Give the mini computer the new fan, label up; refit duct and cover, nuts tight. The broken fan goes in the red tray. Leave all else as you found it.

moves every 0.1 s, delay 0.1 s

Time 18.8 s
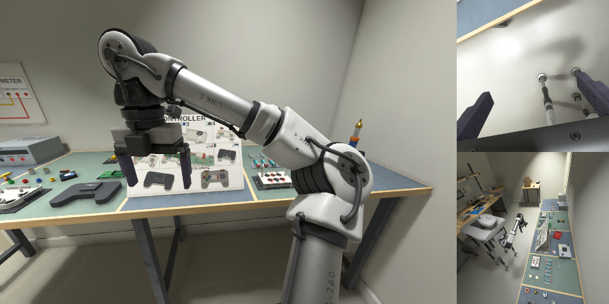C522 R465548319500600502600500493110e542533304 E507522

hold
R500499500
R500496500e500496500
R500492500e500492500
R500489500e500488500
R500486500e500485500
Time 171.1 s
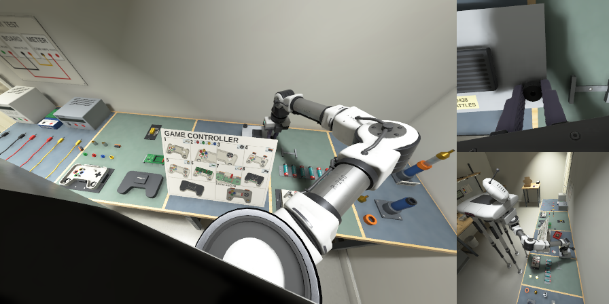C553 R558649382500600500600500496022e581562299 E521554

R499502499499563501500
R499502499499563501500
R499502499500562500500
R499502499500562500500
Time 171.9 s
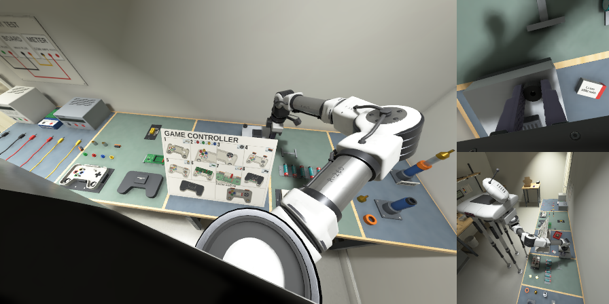C553 R558649382500600500465501406022e577553301 E521554

R499503499499558500510
R499503500499538500509
R499503500500516501500
hold
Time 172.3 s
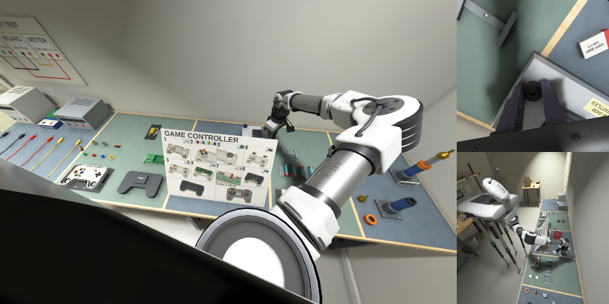C553 R558649382500600500421500439022e575550303 E521554

hold
hold
R500498499500496500500
R500499500500475500500
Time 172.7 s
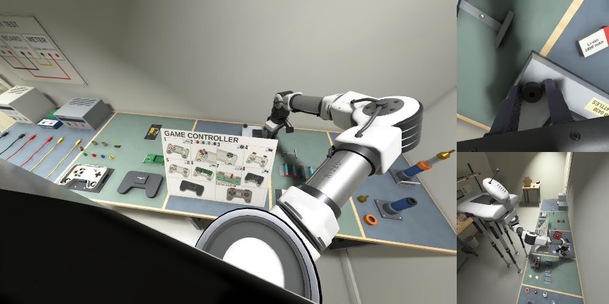C553 R558649381500600500421500439031e575550302 E521554

R501500500500453500500
R500500500500441500500
R500500500500438500500
R500500500501437500500
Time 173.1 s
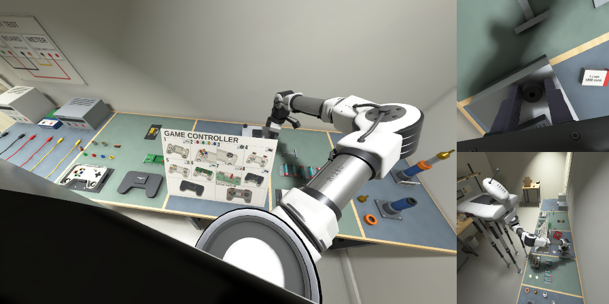C554 R558649381500600500475500403031e577553301 E521554

R500500500501437500500
R500500500501437500500
R499500500500438500500
R500500501500438500500
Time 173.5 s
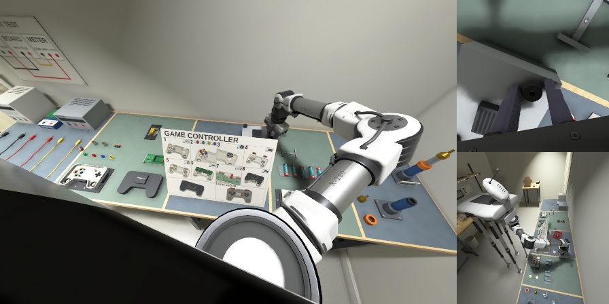C553 R558649381500600500561500421031e579558300 E521554

R500500500500438500500
R501500500501437500500
R500500500501437500500
R500500500500438500500
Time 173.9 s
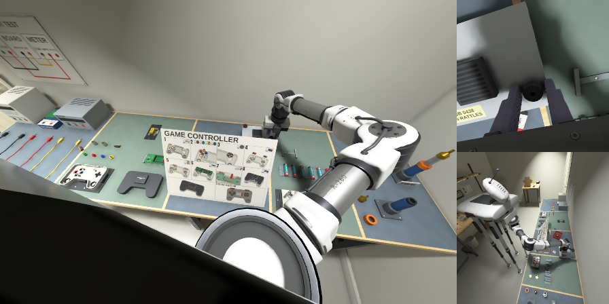C553 R558649381500600500600500509031e581562299 E521554

R500500500500438500500
R500500500500438500500
R500500500501437500500
R500500500501437500500
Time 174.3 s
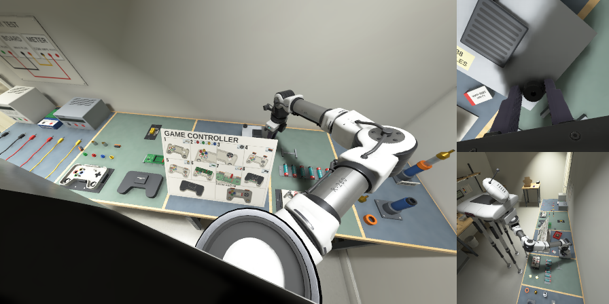C553 R558649381500600500565500576031e582565298 E521554

R500500500500438500500
R500500500500438500500
R500501500500437500500
R500500500500437500500
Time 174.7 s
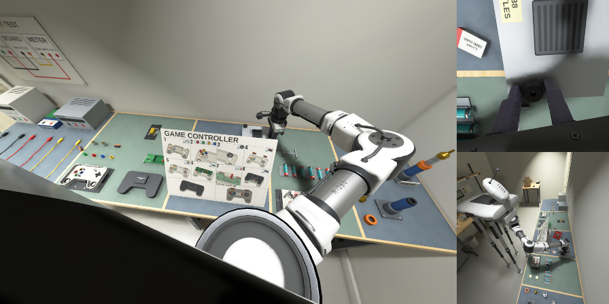C554 R558649381500600500470500595031e583568297 E521554

R500500501500442500482
R500500500500463500500
R500500500500485500500
R500500500
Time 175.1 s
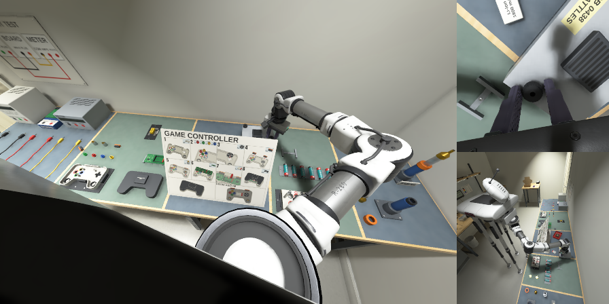C554 R558649381500600500424500565023e583569297 E521554

hold
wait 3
R500500500500525500500
R500500500500550500500
R500500500500562500500
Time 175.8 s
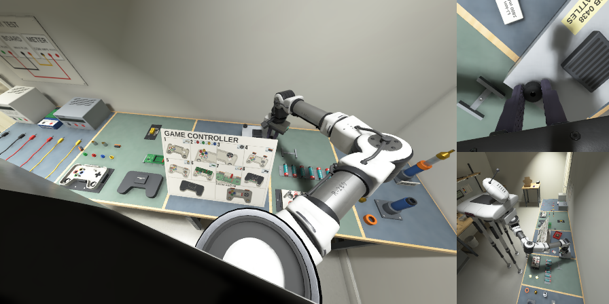C553 R558649381500600500440500580022e583568297 E521554

R500500500500562500500
R500500500500562500500
R500500500500562500500
R500500500499563500500
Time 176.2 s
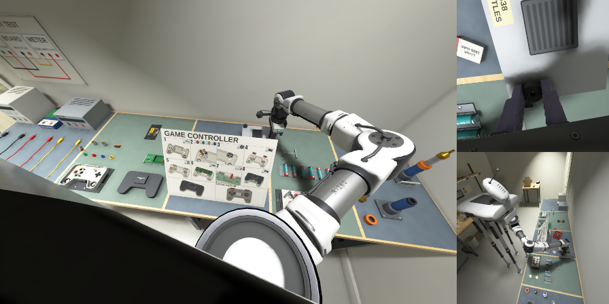C554 R558649381500600500525500597022e582566298 E521554

R500500500499563500500
R500500500500563500500
R500500499500562500500
R500500499500562500500e497490502
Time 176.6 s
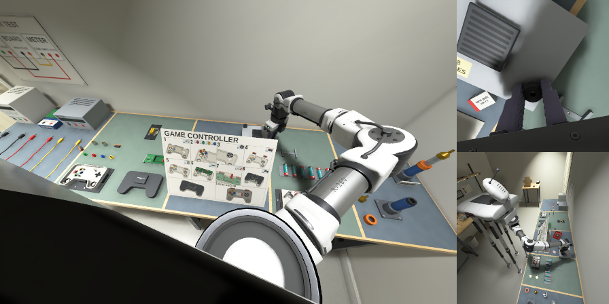C554 R558649381500600500586500551022e581564298 E521554

R500500499500563500500
R500501499500563500500
R499501499499562501500
R499501499499562501500
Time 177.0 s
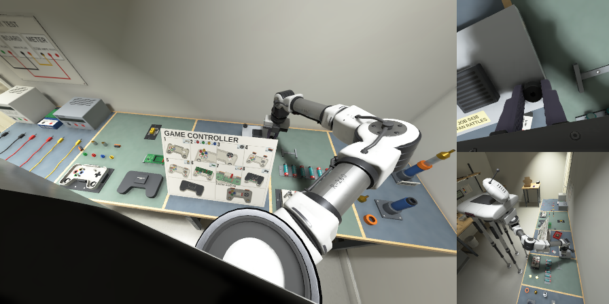C554 R558649381500600500593500464022e580560299 E521554

R499501499500563500500
R499501499500563500500
R499501499500562500500
R499501499499562501500
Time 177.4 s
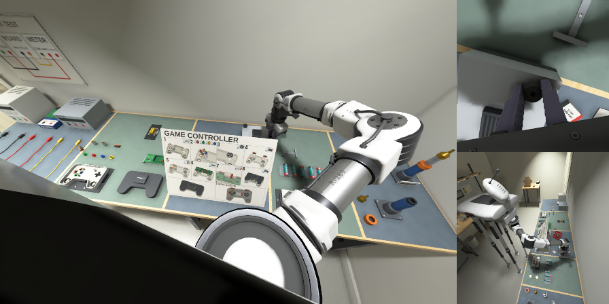C553 R558649382500600500530500405022e579556300 E521554

R499501499499563501500
R499501499499563500500
R499501499499558500510
R499501500499537500508
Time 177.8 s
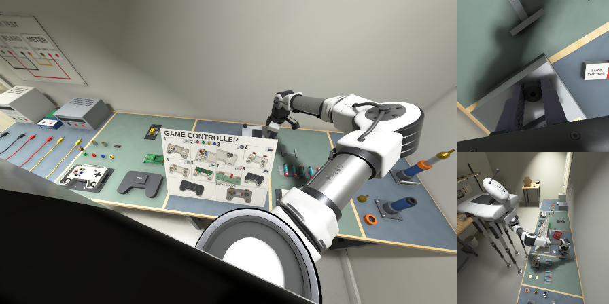C553 R558649382500600500445500417022e576552302 E521554

R499501500500515500500
hold
R501500500500496500500
R501499500499475500500
